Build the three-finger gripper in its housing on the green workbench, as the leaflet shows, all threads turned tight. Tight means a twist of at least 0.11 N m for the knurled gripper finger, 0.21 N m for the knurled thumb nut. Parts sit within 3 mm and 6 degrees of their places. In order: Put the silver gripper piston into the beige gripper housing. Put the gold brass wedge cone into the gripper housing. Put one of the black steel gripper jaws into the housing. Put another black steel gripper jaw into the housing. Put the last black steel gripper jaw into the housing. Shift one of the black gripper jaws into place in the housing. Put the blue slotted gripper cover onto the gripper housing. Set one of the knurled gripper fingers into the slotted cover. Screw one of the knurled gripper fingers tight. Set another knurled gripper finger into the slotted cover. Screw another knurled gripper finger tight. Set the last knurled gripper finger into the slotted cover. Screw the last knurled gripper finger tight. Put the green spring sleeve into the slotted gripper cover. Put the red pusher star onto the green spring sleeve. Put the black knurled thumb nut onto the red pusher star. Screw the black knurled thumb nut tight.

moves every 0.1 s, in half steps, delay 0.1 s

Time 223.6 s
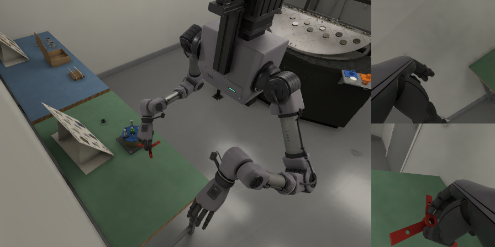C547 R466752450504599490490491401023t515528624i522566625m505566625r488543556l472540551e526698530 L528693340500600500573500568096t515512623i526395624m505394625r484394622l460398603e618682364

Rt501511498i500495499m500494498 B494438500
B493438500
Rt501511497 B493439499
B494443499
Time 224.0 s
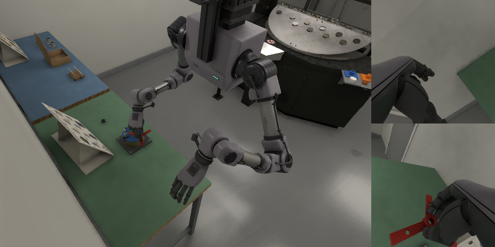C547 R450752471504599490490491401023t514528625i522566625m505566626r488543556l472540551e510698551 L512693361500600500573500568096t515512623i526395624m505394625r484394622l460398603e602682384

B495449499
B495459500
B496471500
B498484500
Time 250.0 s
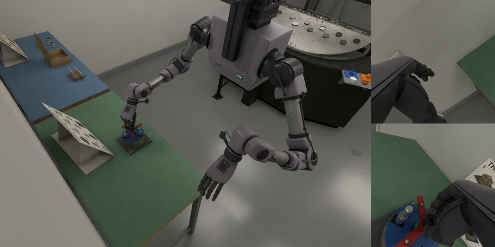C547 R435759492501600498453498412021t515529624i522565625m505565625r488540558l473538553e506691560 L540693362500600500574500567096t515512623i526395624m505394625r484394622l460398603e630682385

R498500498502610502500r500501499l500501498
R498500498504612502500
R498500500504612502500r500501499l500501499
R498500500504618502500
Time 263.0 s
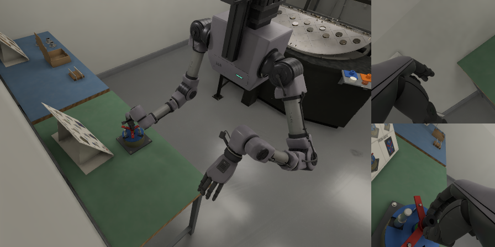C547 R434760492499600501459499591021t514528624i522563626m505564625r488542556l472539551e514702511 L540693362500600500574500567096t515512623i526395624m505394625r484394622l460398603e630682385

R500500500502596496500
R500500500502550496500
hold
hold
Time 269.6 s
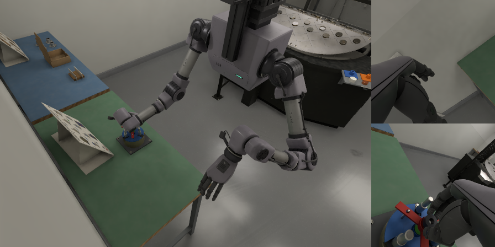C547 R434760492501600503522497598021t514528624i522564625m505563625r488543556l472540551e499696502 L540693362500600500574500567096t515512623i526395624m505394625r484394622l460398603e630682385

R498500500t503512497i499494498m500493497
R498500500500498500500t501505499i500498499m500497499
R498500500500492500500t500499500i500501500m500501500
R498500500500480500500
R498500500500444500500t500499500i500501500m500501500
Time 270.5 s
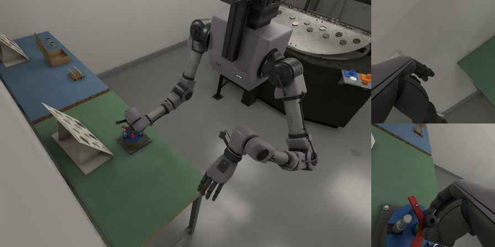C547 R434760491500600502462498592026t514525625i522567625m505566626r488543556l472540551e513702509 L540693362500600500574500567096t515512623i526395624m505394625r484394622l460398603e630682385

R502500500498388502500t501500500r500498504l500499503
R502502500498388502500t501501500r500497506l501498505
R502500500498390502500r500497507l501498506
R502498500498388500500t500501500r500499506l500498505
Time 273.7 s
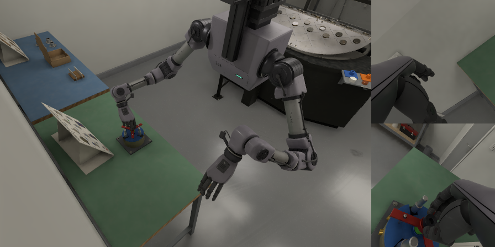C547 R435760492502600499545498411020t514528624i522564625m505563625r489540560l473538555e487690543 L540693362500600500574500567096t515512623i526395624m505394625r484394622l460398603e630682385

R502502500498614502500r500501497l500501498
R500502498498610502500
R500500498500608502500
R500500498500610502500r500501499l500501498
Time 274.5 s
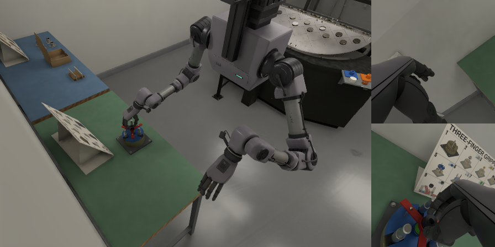C547 R434760491500600499407499462020t514528625i522564625m505563625r488542556l472540551e522699550 L540693362500600500574500567096t515512623i526395624m505394625r484394622l460398603e630682385

R498500498504600502500
R498500498504588502500
R498500498502578500500
R498500498502574500500
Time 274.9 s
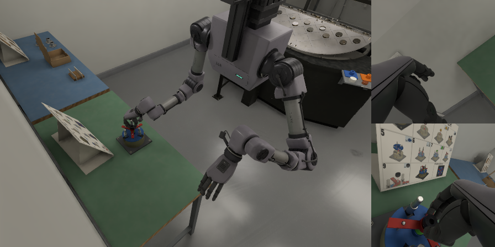C547 R434760491498600500405498531020t513528624i522563625m505563626r488542556l472540551e527704531 L540693362500600500574500567096t515512623i526395624m505394625r484394622l460398603e630682385

R498500498502576500500
R498500500502576500500t507526491r500501500l500501500
R498500500502574498500
R498500500502576498500
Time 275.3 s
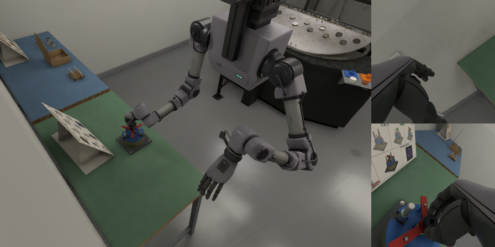C547 R434760491498600501435498576020t511528624i522563625m505564626r488542556l472540551e521704517 L540693362500600500574500567096t515512623i526395624m505394625r484394622l460398603e630682385

R500500500502576498500
R502500502502574498500t508526491i499491497m500486494
R502500502502550498500
R506500503502520496500t504524492m500483493
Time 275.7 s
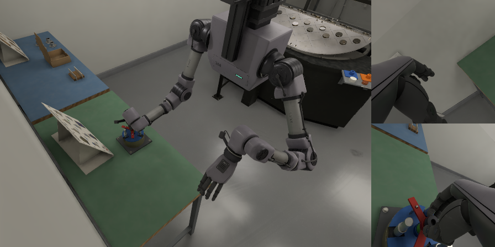C547 R433760491499600502483498598018t516530624i522561624m505566626r488543556l472540551e509701507 L539693362500600500574500567096t515512623i526395624m505394625r484394622l460398603e630682385

hold
Rt498520493m500482492
Rt498517494i500494498m500485493
Rt499507498i500498499m500493498
Rt501500500i500501500m500500501
Rt500499500m500501500
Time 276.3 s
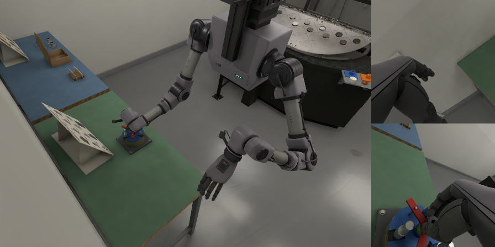C547 R433760491500600502487498599016t520532624i522561624m505566627r488543556l472540551e507700505 L539693362500600500574500567096t515512623i526395624m505394625r484394622l460398603e630682385

hold
Ri500500499m500501499
Rt498499500i500501500m500502500
Rt497495499i501505500m500505499r500499502l500499502
Rt495494500i501507501m500503500r500499505l501498505
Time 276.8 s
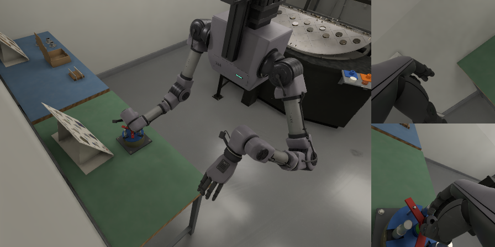C547 R433760491500600502488498599021t521529624i522564624m505568626r488543556l472540551e507700505 L540693362500600500574500567096t515512623i526395624m505394625r484394622l460398603e630682385

Rt494494500i501507501m500501500r500497506l501498506
R500498498t497497500i500503500m500499499r500498506l500499505
R500482498t499500500m500499499r500499505l500499503
R500462500i500499500l500499502
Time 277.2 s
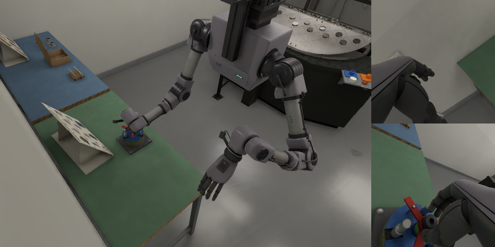C547 R434760492500600503487497599033t515523624i523571625m505570626r489540562l473538557e507700505 L540693362500600500574500567096t515512623i526395624m505394625r484394622l460398603e630682385

R508446501500490500500
R522436500500476500500r500500501l500500501
R542442499500458500500
R559448497500442500500
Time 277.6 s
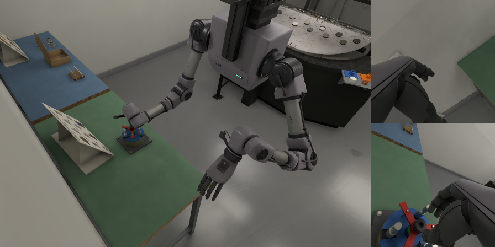C547 R436749491500600502479498598031t515523624i523570625m505570625r489540566l473537559e511701508 L540693362500600500574500567096t515512623i526395624m505394625r484394622l460398603e630682385

R559458499500444500500
R548468499500454500500
R528482499502470500500
R512494499
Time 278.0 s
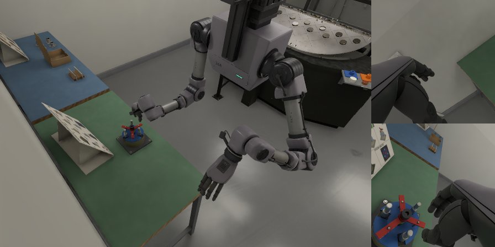C547 R447739491499600502444498583031t515524624i523570625m505570625r489540566l473537559e530704513 L540693362500600500574500567096t515512623i526395624m505394625r484394622l460398603e630682385

hold
hold
hold
hold
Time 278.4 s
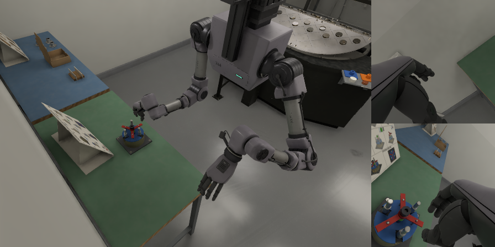C547 R449739491499600503439497579031t515524624i523570625m505570625r489540566l473537559e533704513 L540693362500600500574500567096t515512623i526395624m505394625r484394622l460398603e630682385

hold
hold
hold
hold
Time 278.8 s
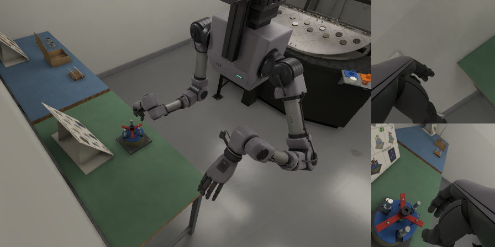C547 R449739491499600503439497580031t515524624i523570625m505570625r489540566l473537559e533704513 L540693362500600500574500567096t515512623i526395624m505394625r484394622l460398603e630682385

hold
hold
hold
hold
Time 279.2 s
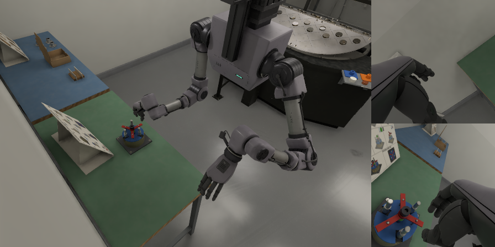C547 R449739491499600503439497580031t515524624i523570625m505570625r489540566l473537559e533704513 L540693362500600500574500567096t515512623i526395624m505394625r484394622l460398603e630682385

done
